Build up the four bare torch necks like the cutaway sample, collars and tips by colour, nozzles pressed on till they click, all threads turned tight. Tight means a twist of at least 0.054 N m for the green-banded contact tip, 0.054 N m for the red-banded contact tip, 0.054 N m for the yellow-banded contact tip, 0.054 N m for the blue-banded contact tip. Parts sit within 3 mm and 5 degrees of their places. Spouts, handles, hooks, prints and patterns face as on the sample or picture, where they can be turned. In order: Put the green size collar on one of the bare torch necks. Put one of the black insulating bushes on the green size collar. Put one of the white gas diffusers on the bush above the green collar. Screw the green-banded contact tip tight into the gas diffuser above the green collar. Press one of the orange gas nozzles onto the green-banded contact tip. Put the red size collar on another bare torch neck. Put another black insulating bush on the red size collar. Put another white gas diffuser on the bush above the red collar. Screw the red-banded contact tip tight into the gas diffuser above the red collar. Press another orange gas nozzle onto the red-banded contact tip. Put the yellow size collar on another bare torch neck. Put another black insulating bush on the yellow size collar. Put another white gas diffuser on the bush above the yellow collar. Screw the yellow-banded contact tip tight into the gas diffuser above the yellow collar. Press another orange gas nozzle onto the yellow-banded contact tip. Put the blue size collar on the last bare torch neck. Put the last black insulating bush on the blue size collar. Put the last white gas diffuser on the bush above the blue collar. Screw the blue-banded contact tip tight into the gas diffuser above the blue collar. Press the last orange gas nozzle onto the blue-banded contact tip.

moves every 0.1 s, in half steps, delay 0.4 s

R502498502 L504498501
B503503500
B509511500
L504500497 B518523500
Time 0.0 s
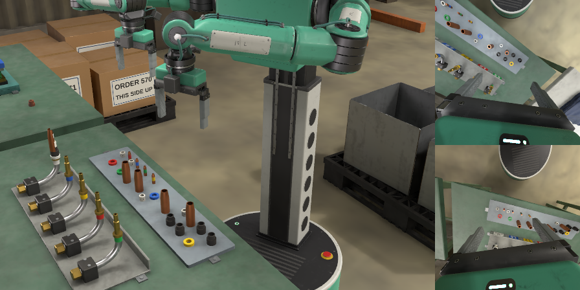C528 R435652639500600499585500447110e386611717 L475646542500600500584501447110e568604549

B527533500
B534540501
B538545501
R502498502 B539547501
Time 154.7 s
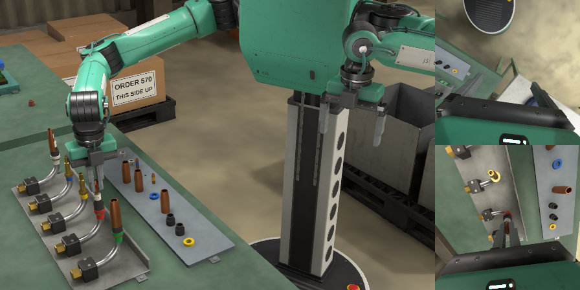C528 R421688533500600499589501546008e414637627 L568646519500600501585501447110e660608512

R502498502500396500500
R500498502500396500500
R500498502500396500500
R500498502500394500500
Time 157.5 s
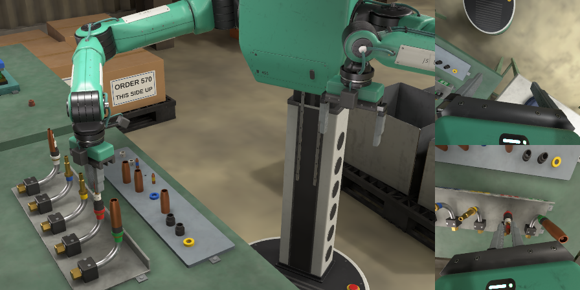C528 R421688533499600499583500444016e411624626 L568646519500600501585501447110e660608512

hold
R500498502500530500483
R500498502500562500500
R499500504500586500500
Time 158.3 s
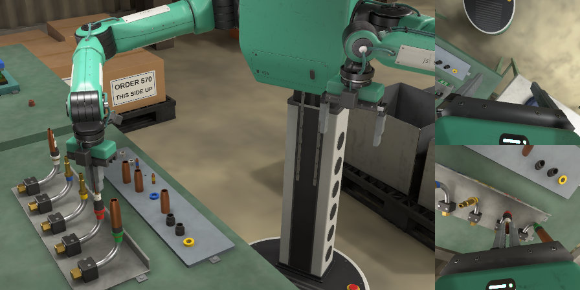C528 R421688533499600499589500454008e411624626 L568646519500600501585501447110e660608512

R498500502500606500500
R498500502498606500500
R498500502498606500500
R498500502500606500500
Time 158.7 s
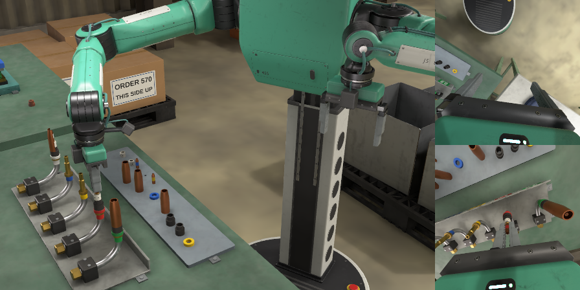C528 R421688533499600500531500405008e411625626 L568646519500600501585501447110e660608512

R498500502498604500500
R498500502498604500500
R498500502498606500500
R498500502498606500500
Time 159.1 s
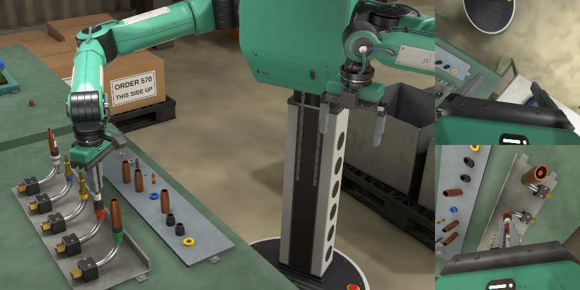C528 R421688533499600500454499411008e411626626 L568646519500600501585501447110e660608512

R498500502498606500500
R498500502498606500500
R498500502498606500500e502504498
R498500502498606500500
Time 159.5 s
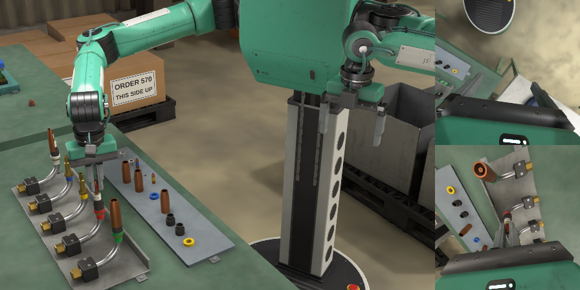C528 R421688533499600500405499469008e412628626 L568646519500600501585501447110e660608512

R498500502498604500500
R498500502498604502500
R498500502498606502500
R498500502498606500500
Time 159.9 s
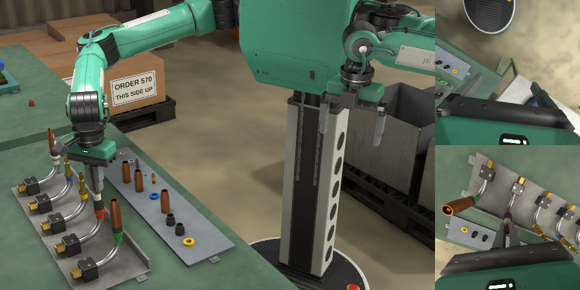C528 R421688533500600500411500546008e412630626 L568646519500600501585501447110e660608512

R498500502500606500500
R498500502500604500500
R498500502498604500500
R498500502498606500500
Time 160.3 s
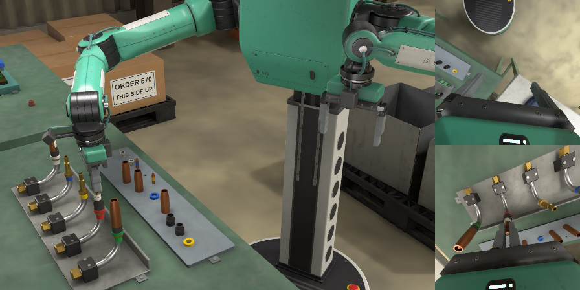C528 R421688533500600499469500595008e412632627 L568646519500600501585501447110e660608512

R498500502500604500500
R498500502500588500500
R498500502498568500500
R498500502498538500500
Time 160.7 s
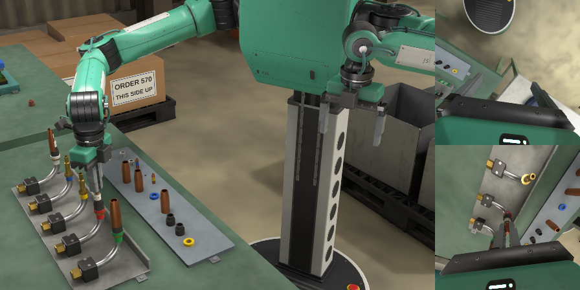C528 R421688533500600499545501589008e413634627 L568646519500600501585501447110e660608512

R498500502500514500500
hold
hold
R498500502498468502510
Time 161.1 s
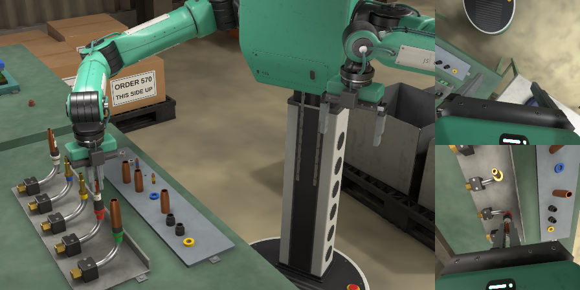C528 R421688533500600499587501549008e414637627 L568646519500600501585501447110e660608512

R498500502500434502508
R500498502500412500500
R502496502500402500500
R501498504500396500500
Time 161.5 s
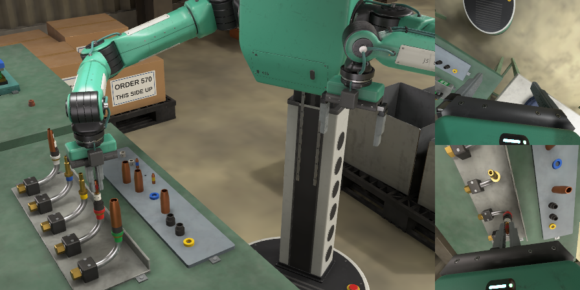C528 R421688533500600500588501548010e414637626 L568646519500600501585501447110e660608512

R501498504500394500500
R500498502500394500500
R500498502500394500500
R500498502500396500500
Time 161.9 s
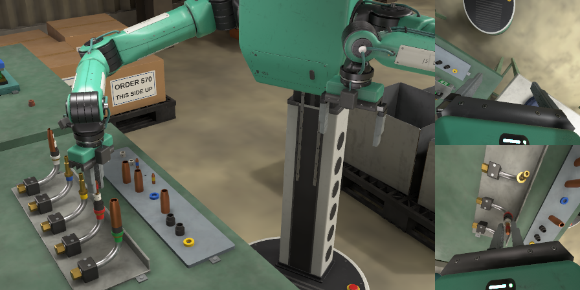C528 R421688533499600500539501592016e413635627 L568646519500600501585500447110e660608512

R500498502500396500500
R500498502500394502500
R500498502500394502500
R503498504500394500500
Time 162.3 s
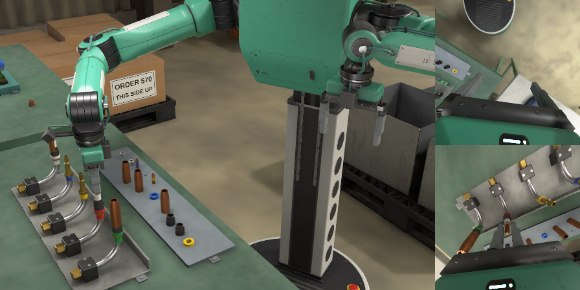C528 R421688533499600499462500592016e413633627 L568646519500600501585501447110e660608512

R501498504500394500500
R500498502500396500500
R500498502500396500500e500486490
R500498502500394500500
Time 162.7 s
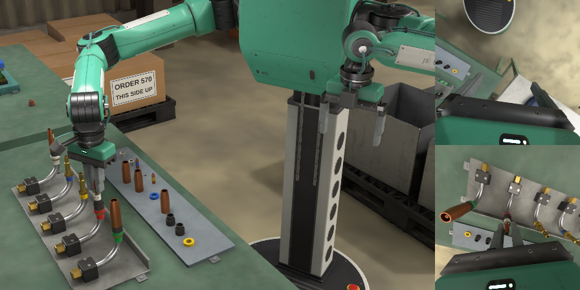C528 R421688533499600500408499538016e412631626 L568646519500600501585501447110e660608512

R500498502500394500500
R502498502500396500500
R500498502500394500500
R500498502502394500500
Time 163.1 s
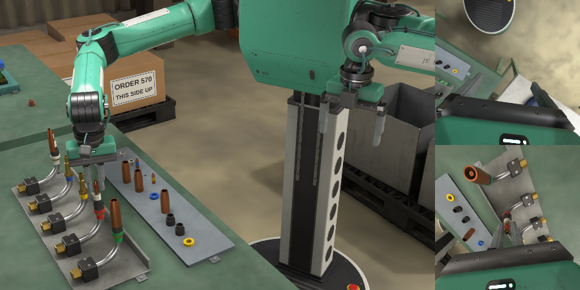C528 R421688533499600499408499462016e412628627 L568646519500600501585501447110e660608512

R500498502502394502500
R500498502500394500500
R501498504500394500500
R501498504500396500500
